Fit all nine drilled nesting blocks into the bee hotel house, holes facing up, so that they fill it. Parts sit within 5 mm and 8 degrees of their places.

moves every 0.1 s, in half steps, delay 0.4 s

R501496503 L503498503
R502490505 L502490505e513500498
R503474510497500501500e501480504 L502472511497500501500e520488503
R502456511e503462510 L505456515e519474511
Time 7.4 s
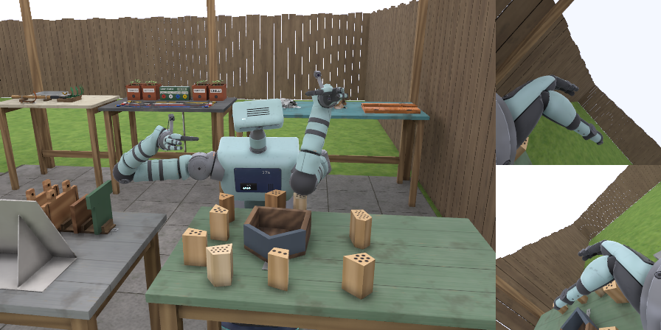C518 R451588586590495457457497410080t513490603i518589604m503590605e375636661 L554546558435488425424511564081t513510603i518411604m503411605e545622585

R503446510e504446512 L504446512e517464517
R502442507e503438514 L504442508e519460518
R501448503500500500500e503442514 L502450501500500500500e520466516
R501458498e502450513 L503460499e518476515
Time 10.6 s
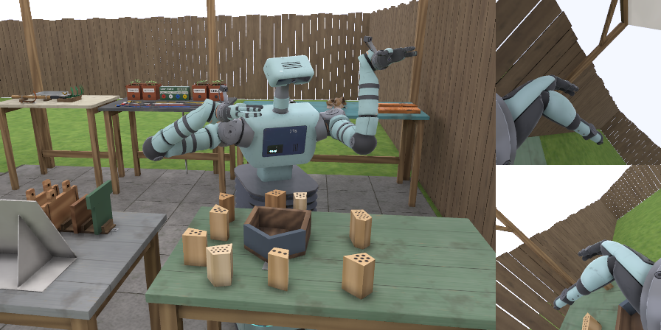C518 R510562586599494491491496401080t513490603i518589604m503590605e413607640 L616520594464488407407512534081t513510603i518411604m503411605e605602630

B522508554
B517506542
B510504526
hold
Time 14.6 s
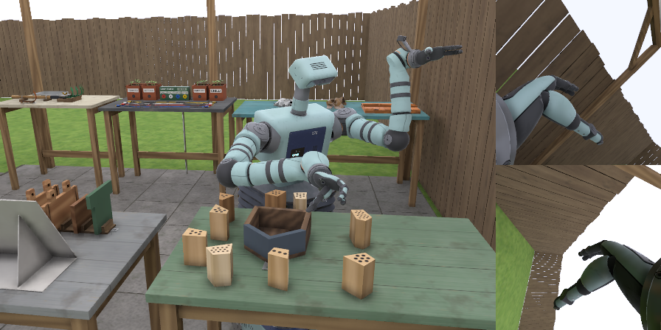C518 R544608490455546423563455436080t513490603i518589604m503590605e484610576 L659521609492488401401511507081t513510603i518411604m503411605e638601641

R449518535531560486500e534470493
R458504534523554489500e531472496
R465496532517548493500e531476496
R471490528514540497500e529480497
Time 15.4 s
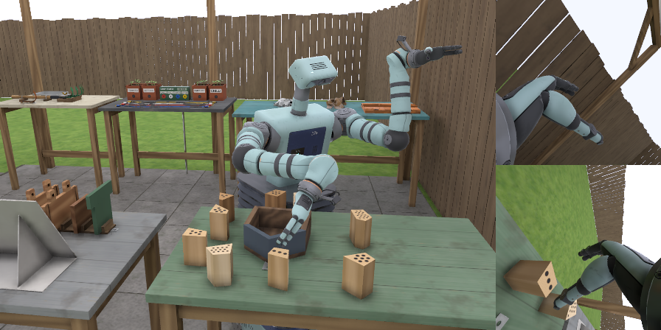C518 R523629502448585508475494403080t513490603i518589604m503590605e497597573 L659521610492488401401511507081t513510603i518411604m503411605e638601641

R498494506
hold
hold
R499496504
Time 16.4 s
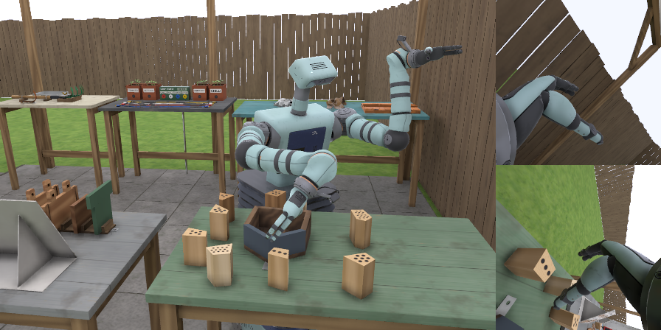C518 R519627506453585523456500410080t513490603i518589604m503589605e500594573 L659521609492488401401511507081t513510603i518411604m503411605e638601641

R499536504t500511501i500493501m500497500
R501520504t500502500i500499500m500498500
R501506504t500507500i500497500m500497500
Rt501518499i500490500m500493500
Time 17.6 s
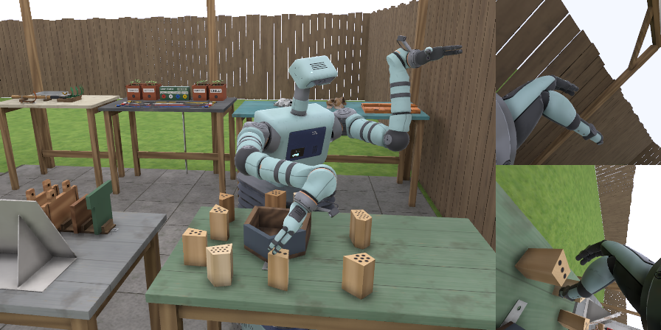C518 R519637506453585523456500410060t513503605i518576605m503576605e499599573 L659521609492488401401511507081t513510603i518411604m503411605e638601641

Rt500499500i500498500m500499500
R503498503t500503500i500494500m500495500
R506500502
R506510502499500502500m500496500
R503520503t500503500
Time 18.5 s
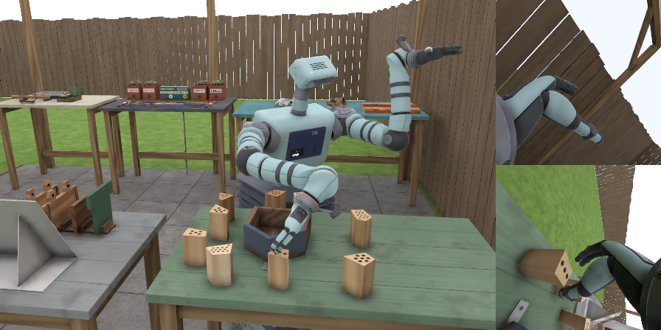C518 R520639506452585523456500410054t513504605i518571605m504571605e500599573 L659521610492488401401511507081t513510603i518411604m503411605e638601641

R501504504t500505500i500497500m500498500
Rt500499500i500502500m500501500
Rt500499500
R499496504
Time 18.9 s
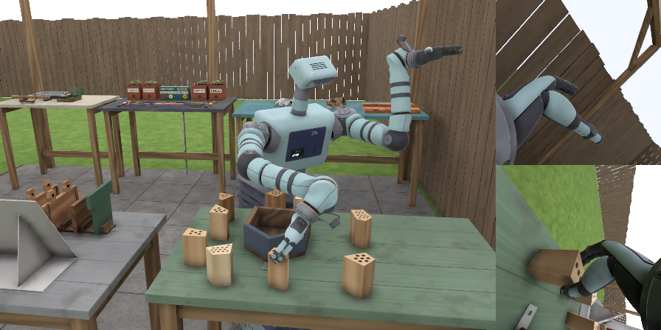C518 R520645506452585523456500410050t513507605i518570605m504571605e501603573 L659521609492488401401511507081t513510603i518411604m503411605e638601641

Rt500502500i500497500m500497500
Rt500504500i500495500m500495500
Rm500495500
Rt500504500i500495500m500495500
Rt500504500i500495500m500495500
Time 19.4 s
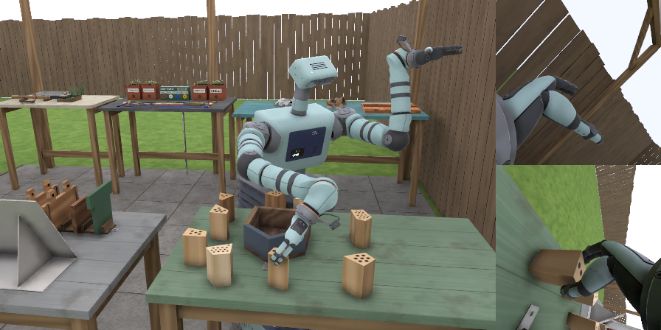C518 R520646506452585523456500410049t512508605i518570605m504570605e501603573 L659521609492488401401511507081t513510603i518411604m503411605e638601641

Rt500504500i500499500m500495500
Rt500503500i500498500m500499500
Rt501508499i500495499m500499499
Rt501514497i500491498m500497498
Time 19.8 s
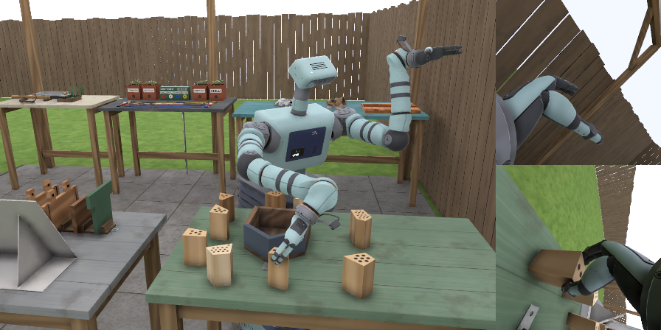C518 R520646506452585523456500410040t513512605i518565605m504564605e501603573 L659521609492488401401511507081t513510603i518411604m503411605e638601641

Rt501514497m500496498
R501494504t501515498i500490499m500494499
R501482504
R499464504i499490498
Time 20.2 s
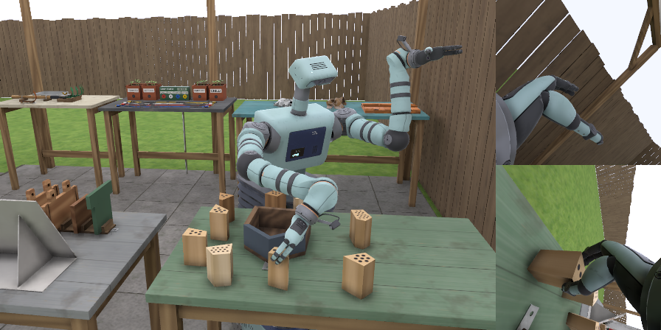C518 R520646506452585523456500410038t513513605i518564605m504564605e501603573 L659521609492488401401511507081t513510603i518411604m503411605e638601641

R499432504t500514497
R501404504
R501392504
R500396506
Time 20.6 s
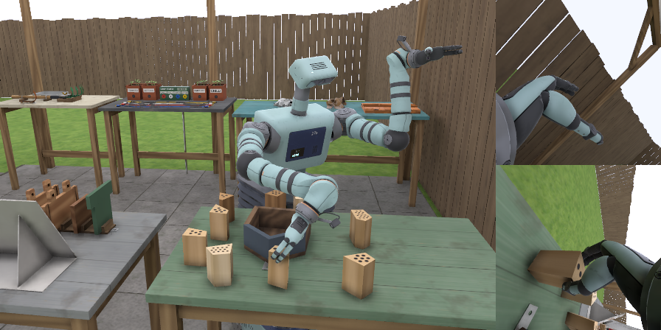C518 R520644506452585523456500410037t513514605i518563606m504563605e501603573 L659521609492488401401511507081t513510603i518411604m503411605e638601641

R500422506
R499452504
R499478504
R501492504
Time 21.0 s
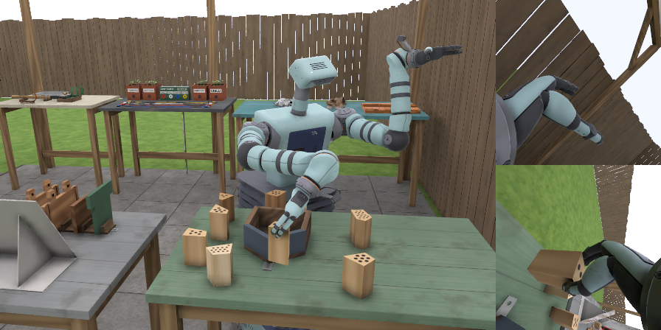C518 R520624506452585523456500410037t513513604i517563605m503563605e501595573 L659521610492488401401511507081t513510603i518411604m503411605e638601641

hold
hold
hold
hold
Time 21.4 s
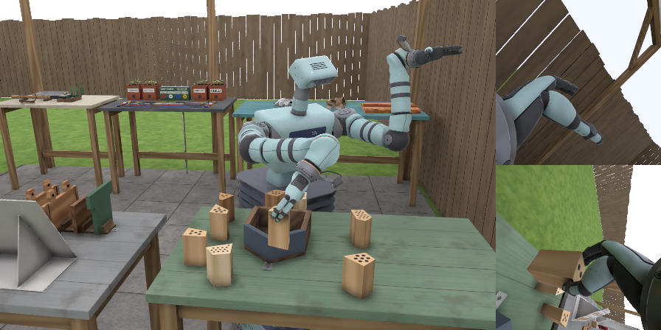C518 R520616506452585523456500410037t513513604i517563605m503563605e503590573 L659521609492488401401511507081t513510603i518411604m503411605e638601641

hold
R500496506
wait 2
B499500500
B493496500
R498496506 B481490500
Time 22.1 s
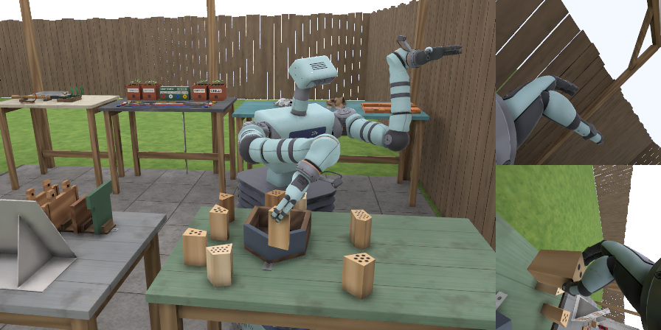C518 R520616506452585523456500410037t513513604i517563605m503563605e503590573 L659521609492488401401511507081t513510603i518411604m503411605e638601641

B467483500
B457478500
B452475500
B451474500
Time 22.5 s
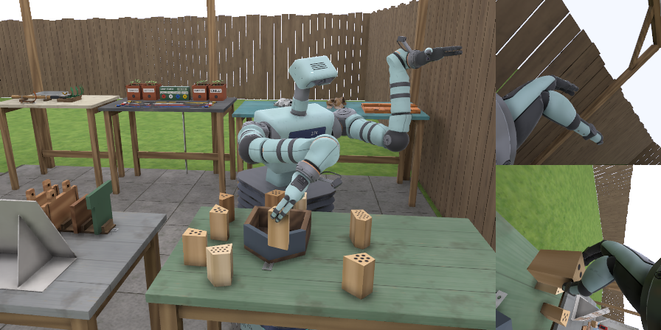C518 R519616507452584523456500410037t513513604i517563605m503563605e502590574 L658522610492488401401511507081t513510603i518411604m503411605e636601642

B454476500
B461480500
B472486500
B486493500
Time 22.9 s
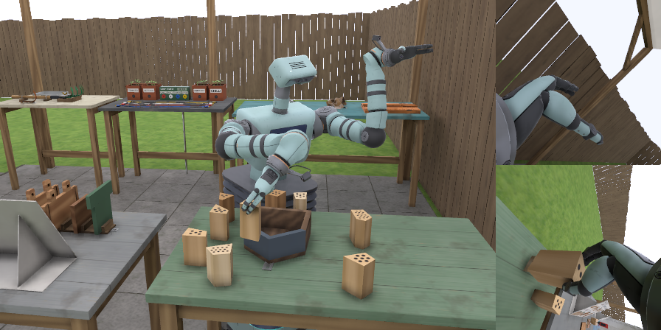C518 R499616519452585523456500410037t513513604i517563605m503563605e484590584 L637520623492488401401512507081t513510603i518411604m503411605e620601652

hold
hold
hold
hold
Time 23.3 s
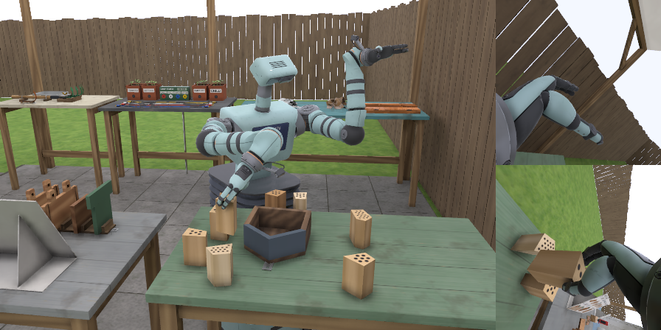C518 R484616528452585523456500410037t513513604i517563605m503563605e469590594 L622520632492488401401512507081t513510603i518411604m503411605e604602662

hold
hold
hold
hold
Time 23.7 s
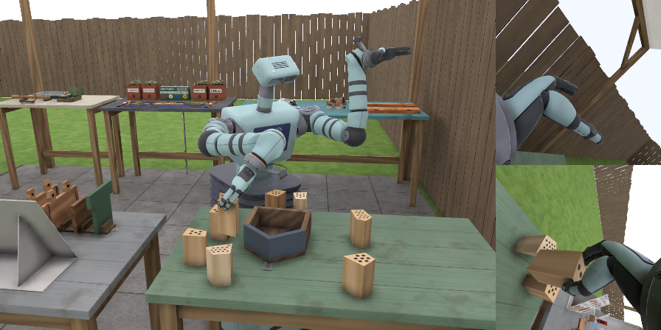C518 R486617527452584523456500410037t513513604i517563605m503563605e468590595 L625522630492488401401511507081t513510603i518411604m503411605e603602663

hold
hold
R502494511500492500500
R509492516500482500500
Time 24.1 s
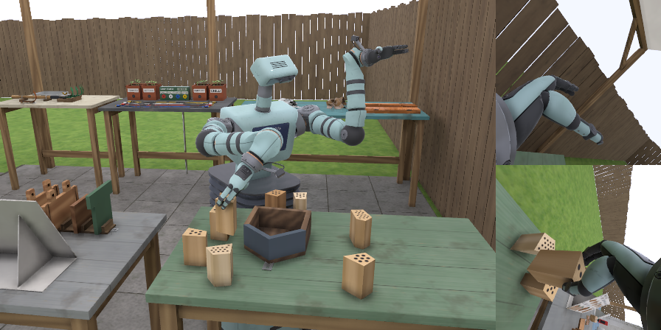C518 R485616528452585523456500410037t513513604i517563605m503563605e467590595 L623521631492488401401511507081t513510603i518411604m503411605e602601663

R522488527500460500500
R535484540500438500500
R541482546500428500500
R542482549501424498500
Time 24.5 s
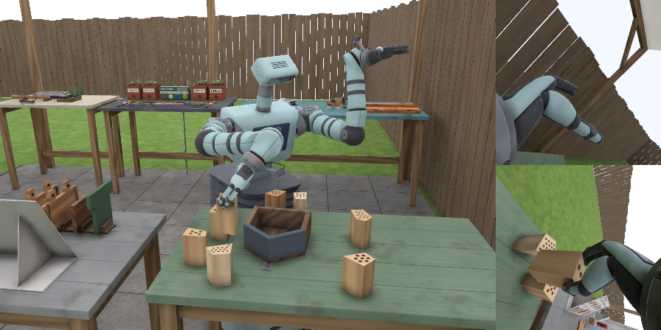C518 R485616528451585521460500408037t513513604i517563605m503563605e466590595 L624521631492488401401511507081t513510603i518411604m503411605e602601663

R542484549503422499500
R541488546502422501500
R541492546500422500500
R541494546501422498500
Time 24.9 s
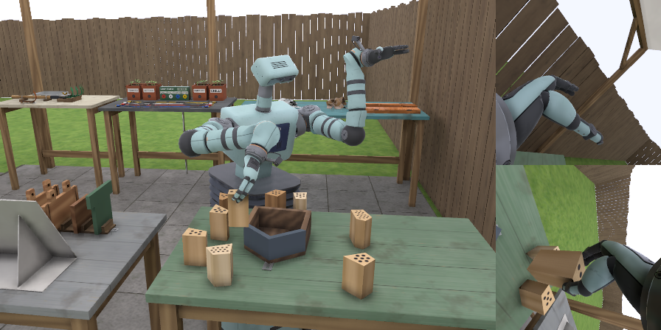C518 R493614535447584496506499400037t513513604i517563605m503563605e453590597 L624521631492488401401511507081t513510603i518411604m503411605e602601663

R539494546503420499500
R539496546502420501500
R539496544500420500500
R538496543501420498500
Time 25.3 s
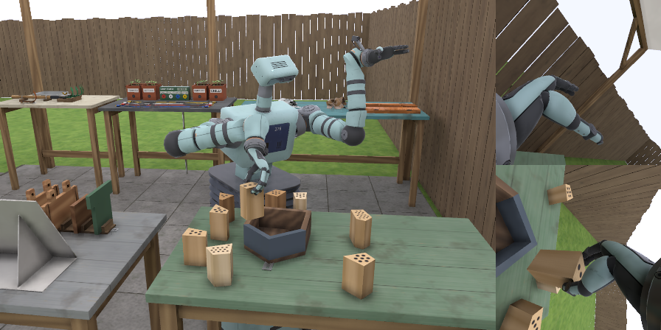C518 R502612544458584467561499421037t513513604i517563605m503563605e440592601 L624521631492488401401511507081t513510603i518411604m503411605e602601663

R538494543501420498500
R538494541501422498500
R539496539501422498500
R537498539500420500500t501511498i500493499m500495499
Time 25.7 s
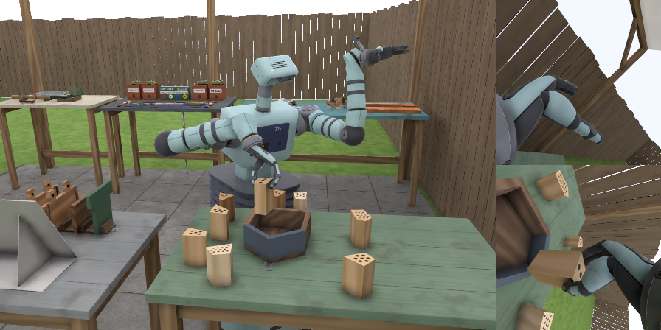C518 R512612553484584449596501471037t513513604i517563605m503563605e431593605 L623521631492488401401511507081t513510603i518411604m503411605e602601663

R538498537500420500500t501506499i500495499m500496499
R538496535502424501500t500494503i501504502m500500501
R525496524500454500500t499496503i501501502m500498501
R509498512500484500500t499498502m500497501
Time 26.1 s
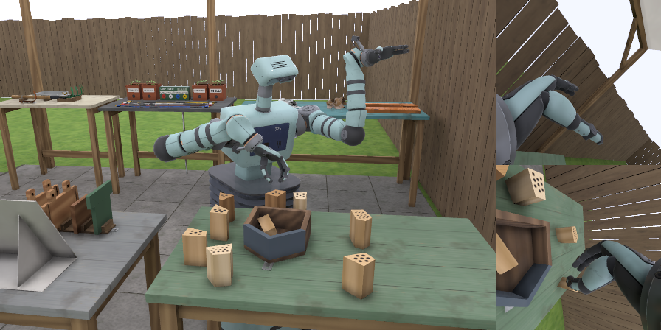C518 R521612562516584449595500530018t513526602i517555603m504558604e430597605 L623521631492488401401511507081t513510603i518411604m503411605e602601663

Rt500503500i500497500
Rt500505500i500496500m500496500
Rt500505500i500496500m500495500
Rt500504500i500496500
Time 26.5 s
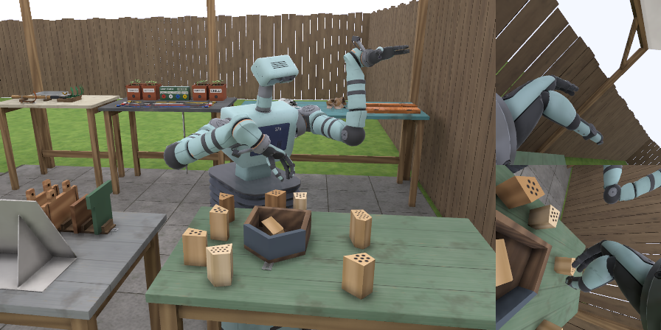C518 R528612568536584461574500568018t513524604i518555605m504555605e439602601 L624521631492488401401511507081t513510603i518411604m503411605e602601663

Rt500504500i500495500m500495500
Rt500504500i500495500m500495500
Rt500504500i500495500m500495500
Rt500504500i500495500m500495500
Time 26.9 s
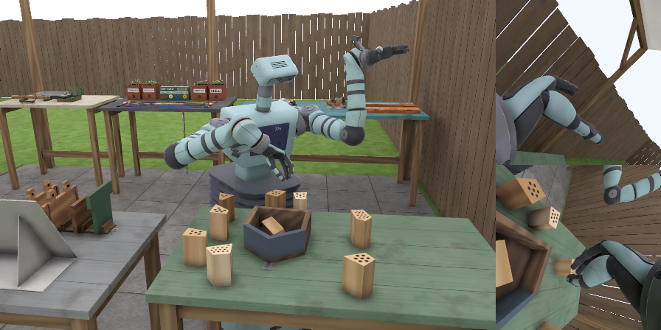C518 R528612568536585461573500568010t513529604i518551605m504551605e439602601 L623521631492488401401511507081t513510603i518411604m503411605e602601663

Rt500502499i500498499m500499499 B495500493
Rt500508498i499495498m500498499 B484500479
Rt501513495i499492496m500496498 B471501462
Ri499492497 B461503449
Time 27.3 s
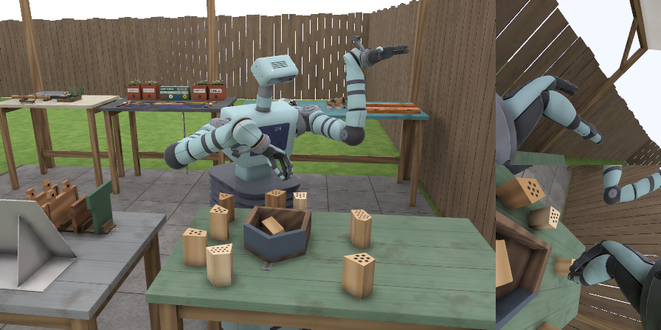C518 R528612568536585461573500568000t513533605i518546605m504545605e439602601 L624521631492488401401511507081t513510603i518411604m503411605e602601663

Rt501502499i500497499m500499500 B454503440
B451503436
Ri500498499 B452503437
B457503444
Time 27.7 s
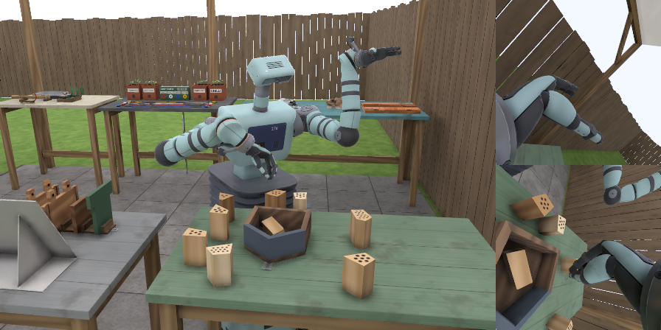C518 R511613574532585458579500562000t512537604i518543605m503542604e428602611 L612521629484488402402511515081t513510603i518411604m503411605e595601662

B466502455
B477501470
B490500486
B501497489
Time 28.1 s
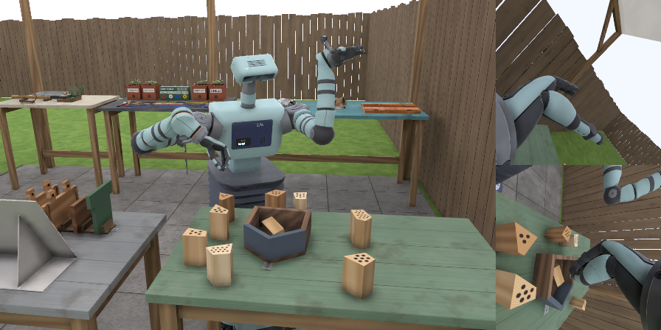C518 R473612596524585452589500545000t513536604i518544605m503542605e400603647 L582520631465488407407511534081t513510603i518411604m503411605e574601666

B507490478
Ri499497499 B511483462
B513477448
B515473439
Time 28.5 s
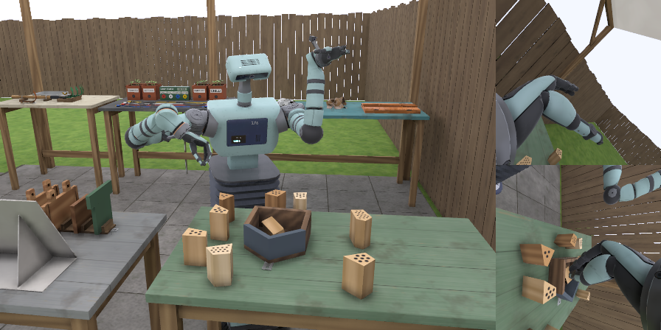C518 R460612607520584450592500538000t513536604i518544605m503542605e389603667 L572520633458488410409511541081t513510603i518411604m503411605e564602669

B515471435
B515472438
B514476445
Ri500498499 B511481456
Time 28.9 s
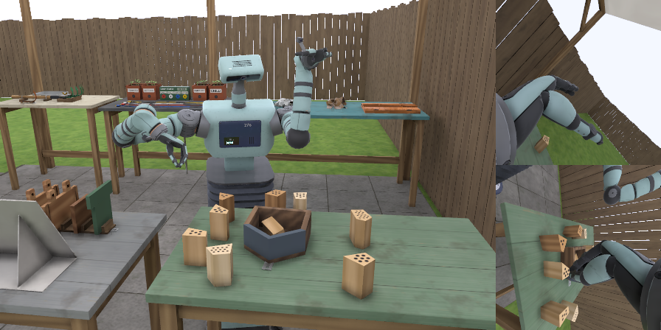C518 R434612605514585449597500526000t513536604i517544605m503542605e374603674 L548521616446488416416511552081t513510603i518411604m503411605e547602657

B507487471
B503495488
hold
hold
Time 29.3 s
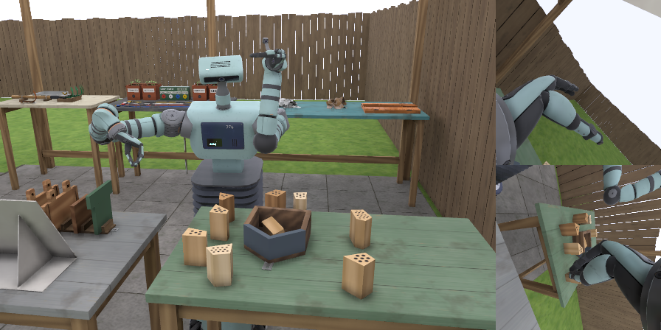C518 R396612610505585447600500508000t513536604i517544605m503542605e349603690 L510521601432488427426511567081t513510603i518411604m503411605e517601640

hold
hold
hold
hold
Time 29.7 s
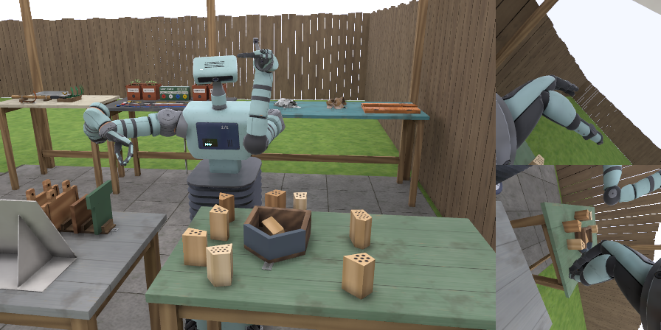C518 R390612613502585447600500504000t513536604i517544605m503542605e343602695 L504521599430488430429511569081t513510603i518411604m503411605e508601636

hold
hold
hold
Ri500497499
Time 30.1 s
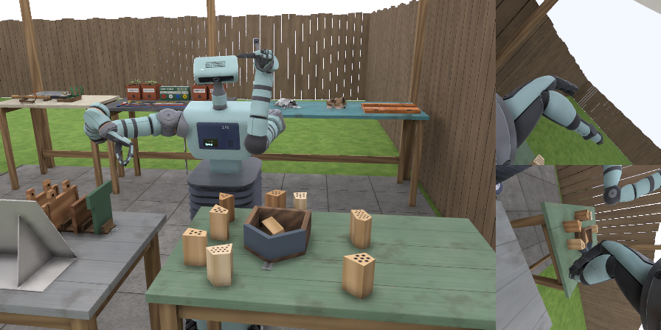C518 R389612612502585447600500504000t513536604i517544605m503542605e343603695 L503521599430488430429511569081t513510603i518411604m503411605e508601637

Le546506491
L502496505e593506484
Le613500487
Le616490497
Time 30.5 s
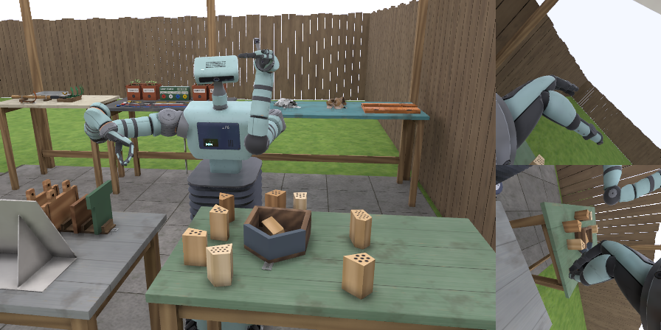C518 R390612612502585447600500504000t513536604i517544605m503542605e343603695 L504521599430488430429511569081t513510603i518411604m503411605e508601637

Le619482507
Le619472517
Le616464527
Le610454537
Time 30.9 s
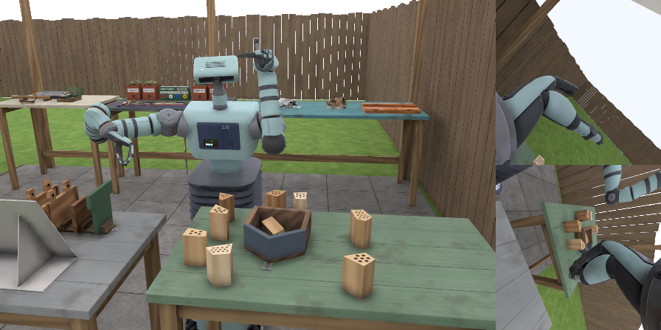C518 R390612612502585447600500505000t513536604i518544605m503542605e343603695 L504521599430488429428511569081t513510603i518411604m503411605e523601634

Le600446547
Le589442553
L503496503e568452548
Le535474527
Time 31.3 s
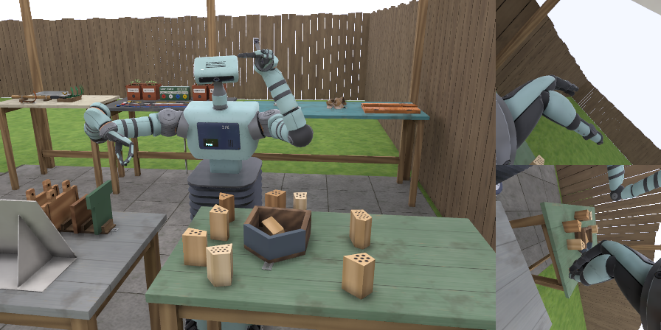C518 R390612613502585447600500505000t513536604i518544605m503542605e343603695 L503521599430488429428511569081t513510603i518411604m503411605e548595637

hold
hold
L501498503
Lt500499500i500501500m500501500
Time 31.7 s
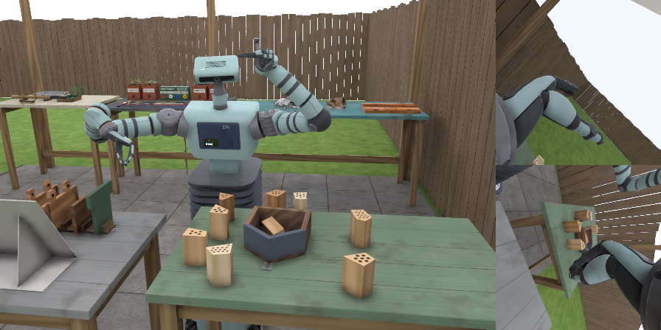C518 R390612613502585447600500505000t513536604i518544605m503542605e343602695 L504521599430488429428511569081t513510603i518411604m503411605e567583648

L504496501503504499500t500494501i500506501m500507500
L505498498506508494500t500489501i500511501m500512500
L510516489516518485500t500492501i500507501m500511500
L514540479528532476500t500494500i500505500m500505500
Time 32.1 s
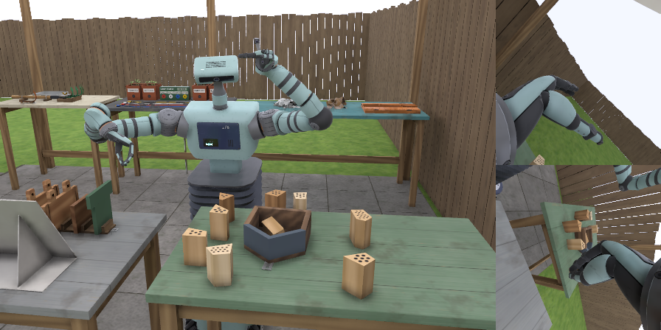C518 R390612612502585447600500504000t513536604i518544605m503542605e343602695 L504521599430488430429511569081t513510603i518411604m503411605e568582649

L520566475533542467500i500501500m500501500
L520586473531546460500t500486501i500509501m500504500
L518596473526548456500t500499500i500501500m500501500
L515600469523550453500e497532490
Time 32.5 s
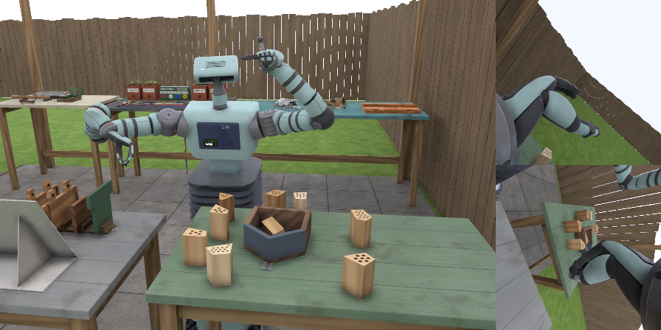C518 R390612613502585447600500504000t513536604i518544605m503542605e343602695 L505524597422501437437510577067t513501605i518421606m503422605e571582651

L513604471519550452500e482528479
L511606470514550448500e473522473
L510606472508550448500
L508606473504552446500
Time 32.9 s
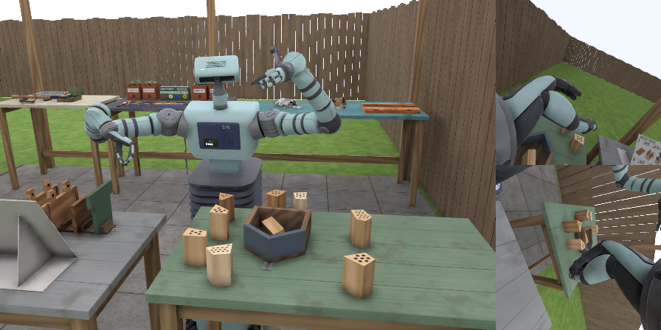C518 R390612613502585447600500504000t513536604i518544605m503542605e343602695 L508545591412537471471504595057t513494605i518425606m504424605e577587655

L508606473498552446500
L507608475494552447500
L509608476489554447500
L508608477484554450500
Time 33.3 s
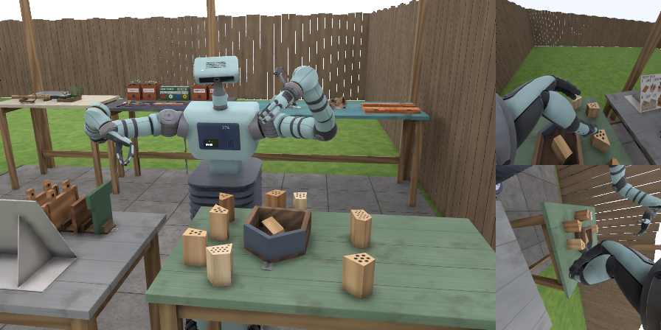C518 R390612612502585447600500504000t513536604i518544605m503542605e343603695 L511571585429570508510498600062t513498605i518423606m503423605e573593650

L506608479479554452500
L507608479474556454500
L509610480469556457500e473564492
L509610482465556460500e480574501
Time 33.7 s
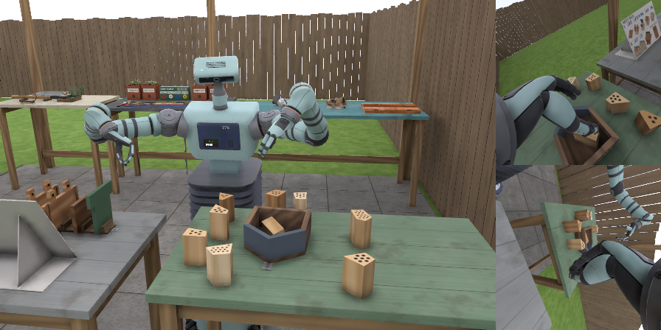C518 R390612612502585447600500504000t513536604i518544605m503542605e343603695 L514596579469592525548492588062t513498605i518423606m503423605e564596644

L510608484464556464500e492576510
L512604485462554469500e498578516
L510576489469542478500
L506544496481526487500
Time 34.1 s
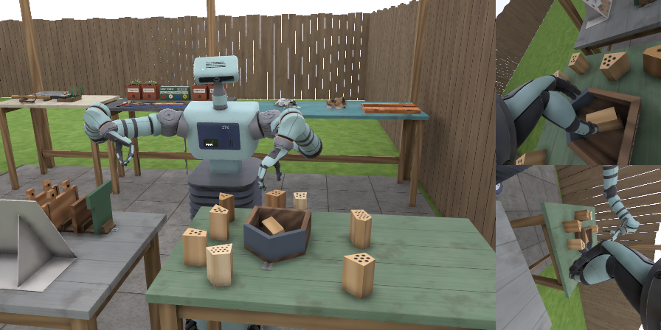C518 R390612612502585447600500504000t513536604i518544605m503542605e343602695 L517622573510599508577487563062t513498605i518423606m503423605e558607642

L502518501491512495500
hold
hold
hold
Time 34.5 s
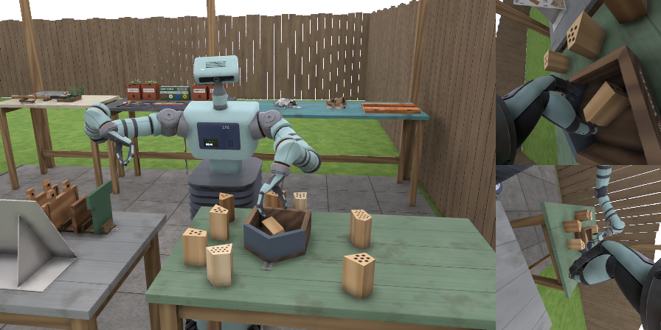C518 R390612612502585447600500504000t513536604i518544605m503542605e343602695 L520642569527594478591482536062t513498605i518423606m503423605e558623645

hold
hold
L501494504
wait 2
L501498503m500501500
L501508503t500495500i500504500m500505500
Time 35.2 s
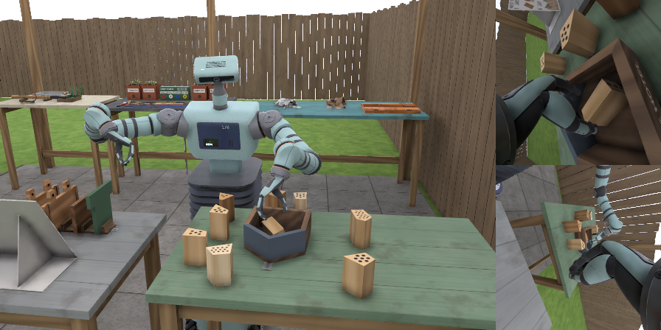C518 R390612612502585447600500504000t513536604i518544605m503542605e343602695 L520643569528593475592481534062t513498605i518423606m504423605e559625646

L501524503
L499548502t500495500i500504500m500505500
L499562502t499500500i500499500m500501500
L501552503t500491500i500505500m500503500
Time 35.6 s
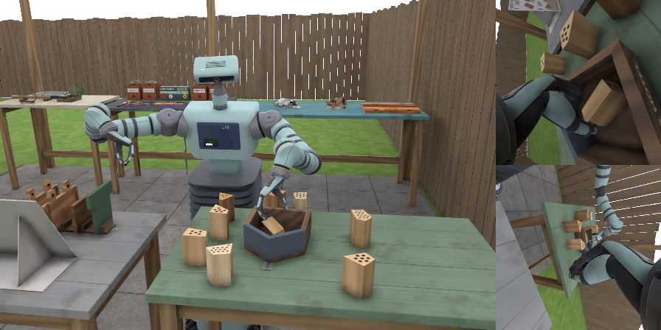C518 R390612612502585447600500504000t513536604i518544605m503542605e343602695 L520643569528593475592481534062t513498605i518423606m504424605e559625646

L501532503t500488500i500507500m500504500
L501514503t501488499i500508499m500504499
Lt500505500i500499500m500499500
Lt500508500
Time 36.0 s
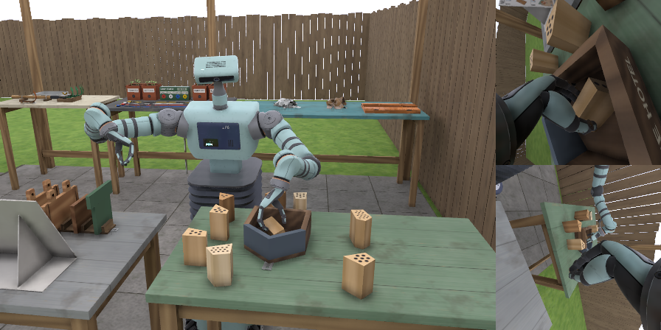C518 R390612612502585447600500504000t513536604i518544605m503542605e343602695 L520655569528593475592481534053t513493605i518426606m504429605e559630648

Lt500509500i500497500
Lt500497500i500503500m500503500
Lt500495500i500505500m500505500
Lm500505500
